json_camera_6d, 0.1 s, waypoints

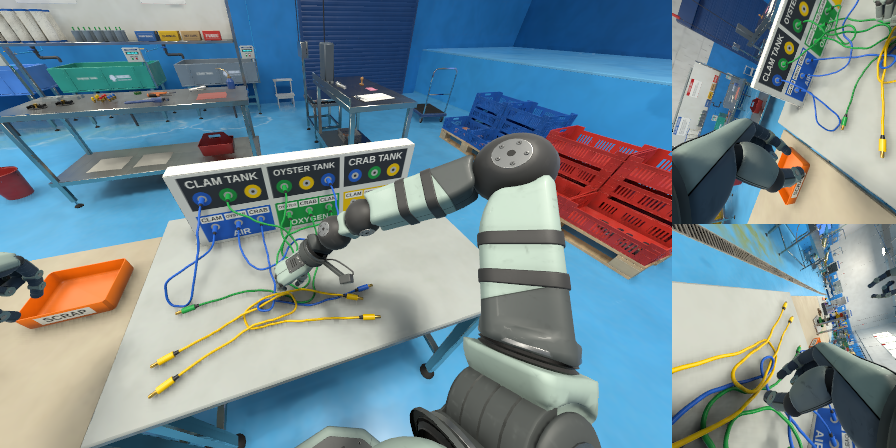R -111 153 555, -16 57 81, -90 26 -36, 11, tips 12 23 104, 13 56 105, 5 36 62, -8 33 55. L -434 110 311, -21 73 65, 4 67 -74, 11, tips 12 -23 105, 13 -56 105, 5 -36 62, -8 -34 55. Base. Head -27 41. Camera 1369, 0 -75 -66
{"right": {"position": [-0.111, 0.153, 0.555], "rotation": [0.417, 0.780, -0.466, -0.895, 0.263, -0.360], "gripper": 0.011, "thumb": [0.012, 0.023, 0.104], "index": [0.013, 0.056, 0.105], "middle": [0.005, 0.036, 0.062], "ring": [-0.008, 0.033, 0.055]}, "left": {"position": [-0.434, 0.110, 0.311], "rotation": [0.977, 0.128, 0.168, 0.041, 0.667, -0.744], "gripper": 0.011, "thumb": [0.012, -0.023, 0.105], "index": [0.013, -0.056, 0.105], "middle": [0.005, -0.036, 0.062], "ring": [-0.008, -0.034, 0.055]}, "base": [0.000, 0.000, 0.000], "head": [-0.465, 0.723]}

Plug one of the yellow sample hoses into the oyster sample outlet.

{"right": {"position": [-0.112, 0.177, 0.573], "rotation": [0.431, 0.762, -0.483, -0.890, 0.270, -0.368], "gripper": 0.011, "thumb": [0.012, 0.023, 0.104], "index": [0.013, 0.056, 0.106], "middle": [0.005, 0.036, 0.062], "ring": [-0.008, 0.033, 0.055]}, "left": {"position": [-0.434, 0.109, 0.311], "rotation": [0.977, 0.130, 0.167, 0.037, 0.671, -0.741], "gripper": 0.011, "thumb": [0.013, -0.022, 0.105], "index": [0.012, -0.056, 0.105], "middle": [0.005, -0.036, 0.062], "ring": [-0.008, -0.034, 0.055]}, "base": [0.000, -0.001, 0.000], "head": [-0.453, 0.723]}
